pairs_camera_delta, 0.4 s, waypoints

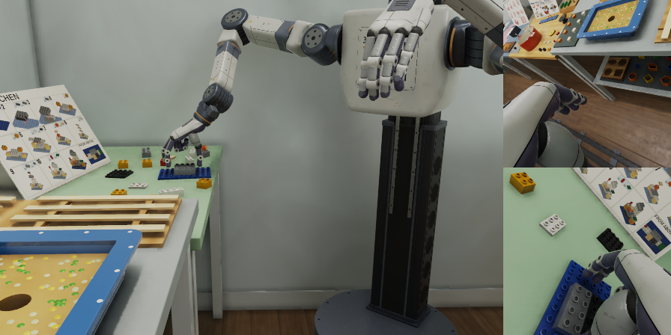R -207 -15 1376, -2 97 25, -99 1 -11, 78, tips 15 0 124, 24 93 125, 6 93 125, -10 40 61, -22 40 55. L 204 -124 691, 1 96 27, 63 -21 74, 96, tips 15 12 123, 21 -106 124, 4 -106 125, -13 -107 122, -28 -104 102. Base. Camera 1150, -1 -96 -26

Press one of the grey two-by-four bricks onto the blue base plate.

R: position x=+0 y=-4 z=-2 grip=-2 thumb thumb_x=+0 thumb_y=+2 thumb_z=+0 index index_x=+0 index_y=+1 index_z=+0 middle middle_x=+0 middle_y=+0 middle_z=+0 ring ring_x=+0 ring_y=+0 ring_z=+3 little little_x=+0 little_y=-1 little_z=+4 | L: position x=+0 y=+0 z=+0
